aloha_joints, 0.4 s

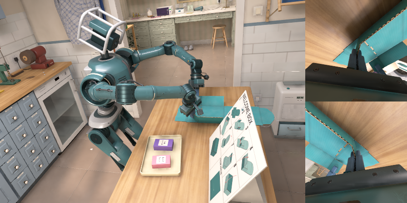R joints 109 37 -122 87 -51 54 71, 522 -130 929, 1 42 -91, -61 -71 -34, 2. L joints 95 27 -102 81 -66 62 82, 526 41 929, -1 -43 -90, 57 -75 35, 2. Torso joints 362. Base. Camera 658 -1138 1607, -29 83 -49, 96 25 -15
[1.666, 0.478, -1.780, 1.418, -1.158, 1.087, 1.427, 0.02, 1.902, 0.637, -2.136, 1.522, -0.898, 0.949, 1.241, 0.02, 0.362, 0.000, 0.000, 0.000]

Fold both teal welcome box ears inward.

[1.740, 0.553, -1.873, 1.465, -1.092, 1.051, 2.214, 0.00, 1.957, 0.447, -2.230, 1.448, -0.736, 0.889, 2.022, 0.00, 0.362, 0.000, 0.000, 0.000]
